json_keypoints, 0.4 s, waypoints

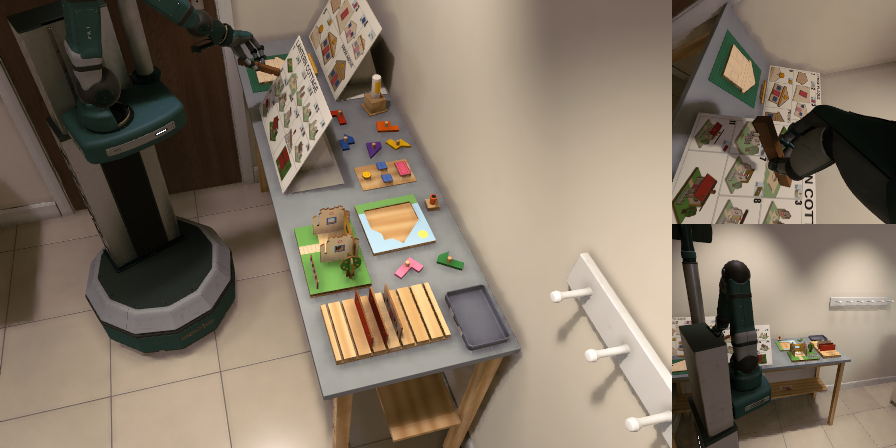R 118 463 1017, 47 30 -83, -50 87 4, 9, tips 15 33 125, 22 56 126, 4 57 125. Base. Camera 1479 -298 2072, -51 40 -76, 61 79 1
{"arm": {"points": [62.2, 426.1, 1116.8, 125.6, 450.0, 1016.7, 111.1, 475.1, 1017.7], "thumb": [15.3, 32.9, 124.6], "index": [21.9, 56.4, 125.6], "middle": [4.4, 57.3, 125.5]}, "base": [0.0, 0.0, 0.000]}

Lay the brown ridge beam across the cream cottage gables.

{"arm": {"points": [212.8, 385.0, 1117.8, 281.1, 389.8, 1018.7, 278.0, 409.6, 1019.6], "thumb": [17.1, 48.0, 120.4], "index": [20.8, 46.5, 121.8], "middle": [4.6, 52.0, 123.1]}, "base": [0.1, 0.0, 0.000]}
